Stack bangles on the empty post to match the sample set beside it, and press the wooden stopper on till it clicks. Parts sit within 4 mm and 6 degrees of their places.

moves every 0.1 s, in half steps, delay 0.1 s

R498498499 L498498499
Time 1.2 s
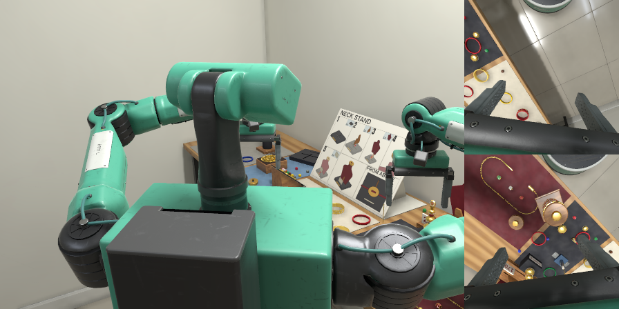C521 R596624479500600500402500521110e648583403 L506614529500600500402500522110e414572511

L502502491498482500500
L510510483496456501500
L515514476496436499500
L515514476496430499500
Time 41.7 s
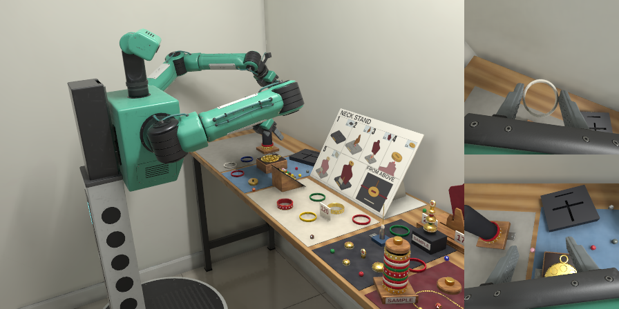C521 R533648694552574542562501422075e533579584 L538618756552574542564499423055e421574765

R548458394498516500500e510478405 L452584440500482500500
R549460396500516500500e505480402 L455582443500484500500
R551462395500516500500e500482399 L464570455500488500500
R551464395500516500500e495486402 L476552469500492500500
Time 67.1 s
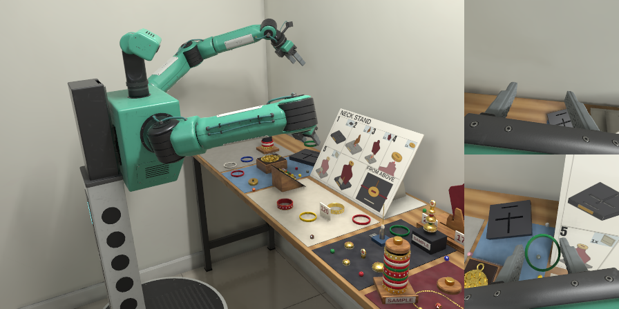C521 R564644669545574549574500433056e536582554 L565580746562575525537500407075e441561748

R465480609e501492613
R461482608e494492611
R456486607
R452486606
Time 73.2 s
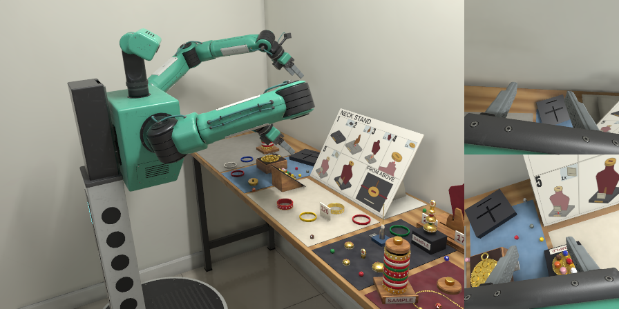C521 R543648646565574518525501403076e535576554 L559592721564574520529500404075e439562750

R550500391498524500500e488510408 L477548397498512500500
R552500391500526500500e484510407 L477548397500512500500
R552504391500526498500e481512412 L475548399500512500500
R552504393500526498500e477516415 L475548397500512500500
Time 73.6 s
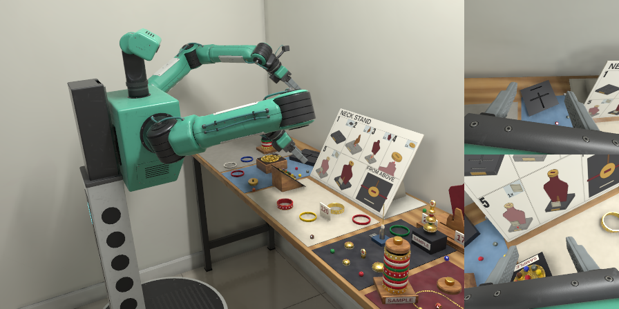C521 R554649623567574505507501400076e531578534 L555603700566574515521500402075e443563748

R555504396498524500500e474516418 L477548398498512500500
R557506398498524500500e472516427 L477548398498514500500
R558506399500524500500e471518431 L475546399500514500500
R558508399500524500500e470520435 L475546399500512500500
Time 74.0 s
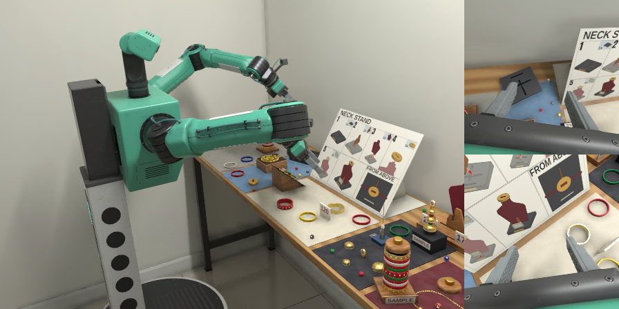C521 R566651602566575494490501401076e525581517 L550613679567574508512500401075e449565743

R560510399500524498500e472522443 L475548399500512500500
R563510402500524498500e474520453 L476548401500514500500
R565510404500524500500e476518459 L475548399500514500500
R566512408500522500500e480518468 L476550401500512500500
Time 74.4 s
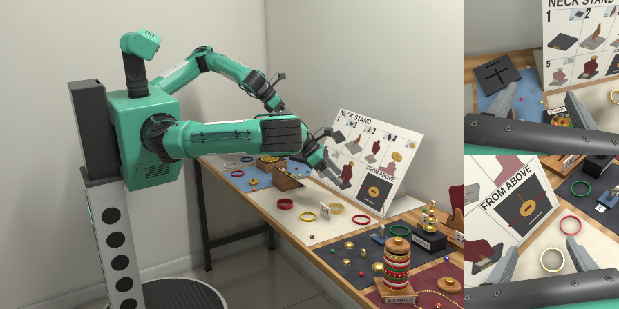C521 R579653581564575482473501404076e518585505 L545624657567574502503501400075e459567734

R568514409500522498500e487516479 L476550401500512500500
R569516411498522499500e492524483 L474550401500514500500
R571518413500520500500e495532487 L474552403498514500500
R572522415500520500500 L476554403498512500500
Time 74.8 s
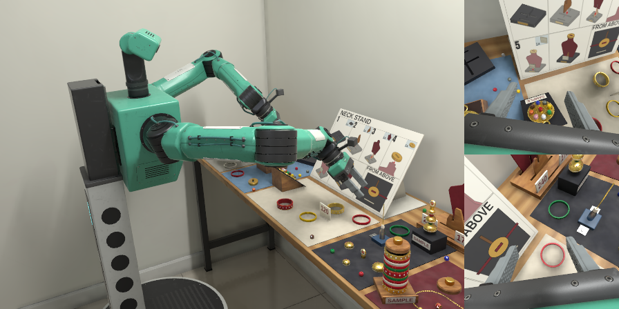C521 R595657562560575473458500409076e515590500 L541635637567574496494500400075e468571722

R572526417500518498500 L477556405500512500500
R572532423500516498500 L477556405500512500500
R568538432500512498500 L477556407500510498500
R550540453500508498500 L476560409500510498500e535542426
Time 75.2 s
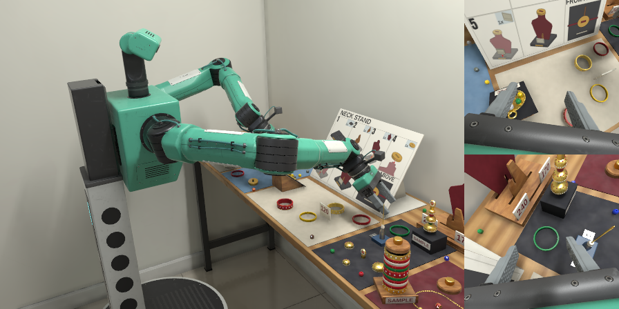C521 R610665545557575466448501415076e517594501 L536647616566574491486500401075e477580708

R531538474 L476566411500510500500e531542425
R512522491 L478570419500508500500e528552427
R502506500 L481572429500508500500e523556433
L484566452e515548451
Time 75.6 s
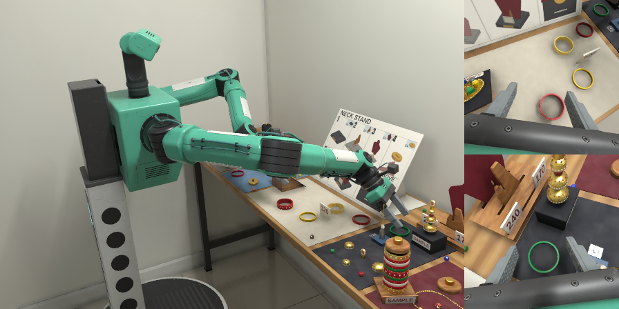C521 R615670541557574465446501416076e518596503 L532662599566574487480501402075e483589693

Re506494509 L489552474e509538469
L494530491e504526485
L498508499e501512498
Le500502500
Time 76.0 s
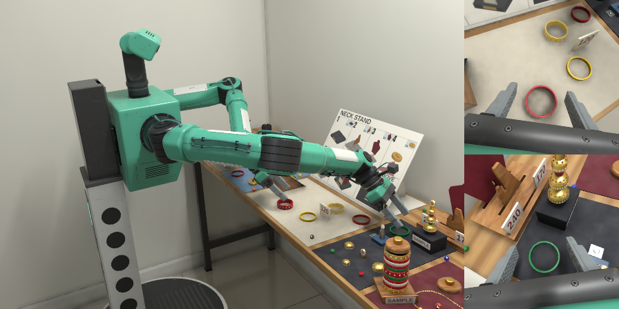C521 R615670541557574465447501416076e518595503 L531670595565574486479501402075e484595689

L498496500
hold
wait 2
R499496502 L497498503
R497496505 L497498505
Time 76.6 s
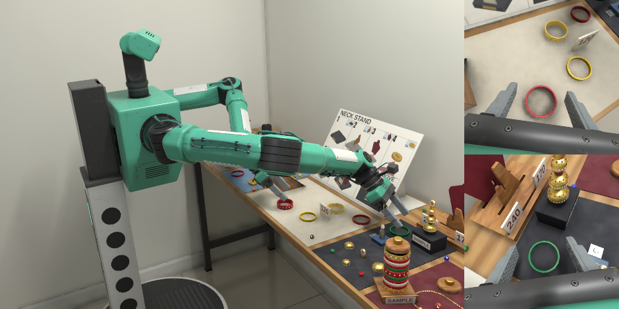C521 R615670541557574465446501416076e518595503 L531669595565574486479501402075e484594689

L497498505
R497496503
hold
hold
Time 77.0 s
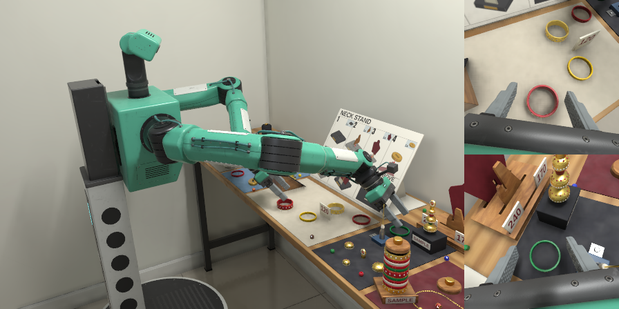C521 R614670542557574465447501416076e518595503 L531670596565574486479501402075e484594690

L497508497
L497520495498500499500
L496528493
L497530495
L495528497500500500500
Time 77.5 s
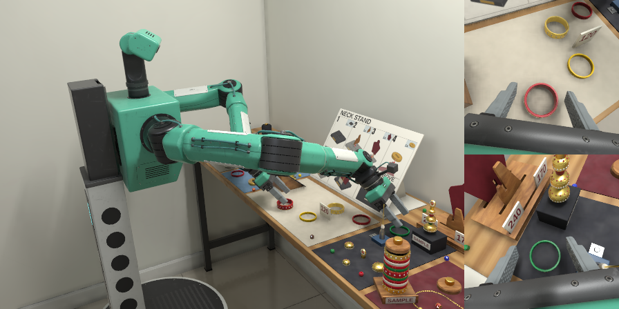C521 R614670542557574465447501416076e518595503 L531674594566574485479500402075e484599688

L496524499
L498514500
L498508500
hold
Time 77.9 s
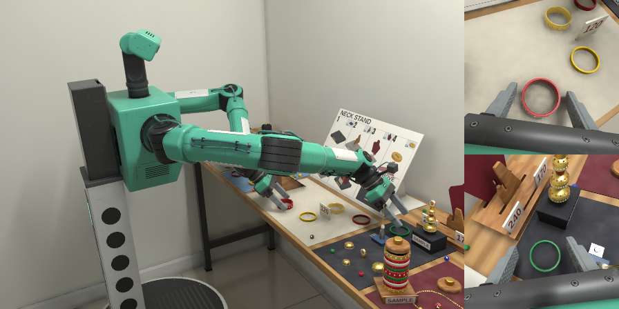C521 R614670542557574465447501416076e518595503 L531679594566574486479500402075e484601688

hold
L498498500500500500480
Le501492494
hold
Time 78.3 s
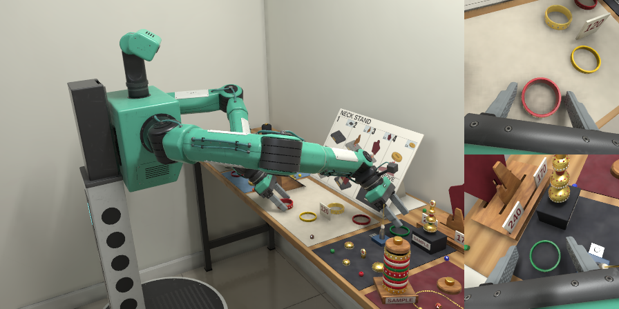C521 R614670542557574465446501416076e518595503 L531679594566574486479500402057e484601687

hold
L496494501
L493472504
L486450512
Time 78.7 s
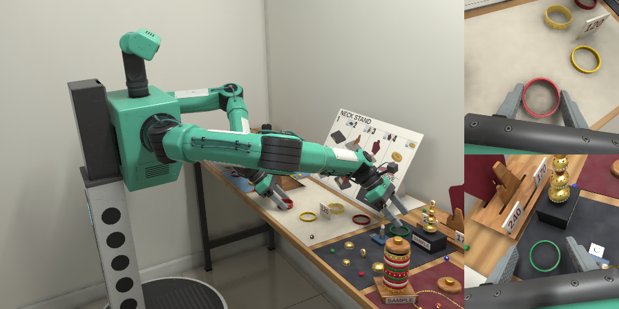C521 R615670542557574465446501416076e519595503 L531678594566574486479500402056e484599688

L469436532500496500500
L452434557500492500500
L445440577500488500500e482450562
L448450589500484500500
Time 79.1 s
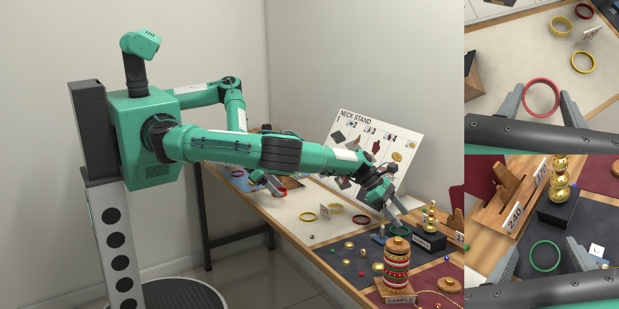C521 R614670542557574465447501416076e519595503 L524666602566574488482500402055e482590698

L451456596500480500500
L456460599500478500500e472472571
L462464606500476500500e467468574
L467468609500476500500e461470577
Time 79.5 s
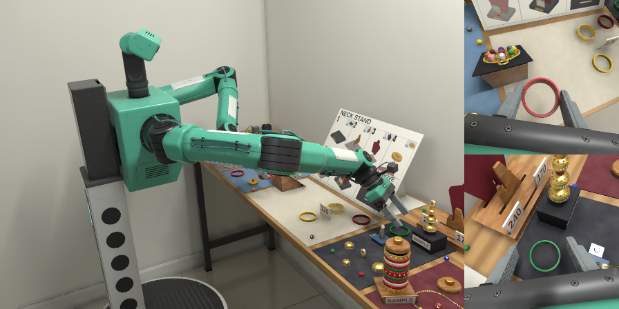C521 R615670542557574465446501416076e518595503 L515657622567574497496499400055e476583713

L471472610500476502500e457476576
L476472611500476502500e451480580
L480474614502474500500e449482576
L484476613502474500500e444482575
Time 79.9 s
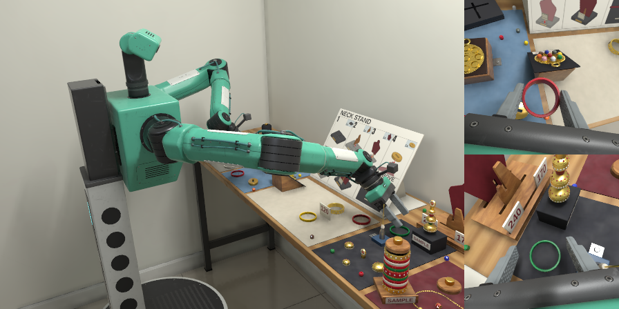C521 R615670542557574465446501416076e518595503 L510651645566574508513499401055e466578730

L489478614500474500500e438484575
L493478615500474500500e434488574
L497480616500474500500e431492570
L503480614500474500500e431494562
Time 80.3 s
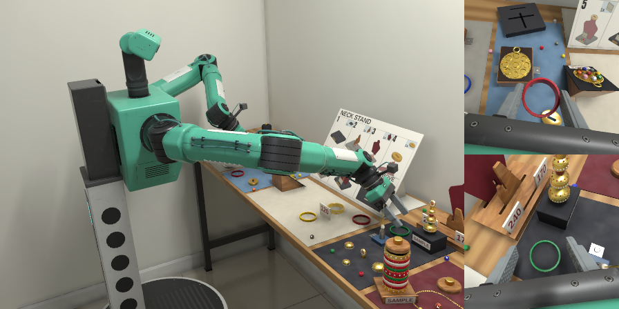C521 R614670542557574465446501416076e518595503 L508647669564574520531499405055e452575745

L507482614500476500500e431494556
L511484613502476500500
L513484614502476501500
L517486611500476500500
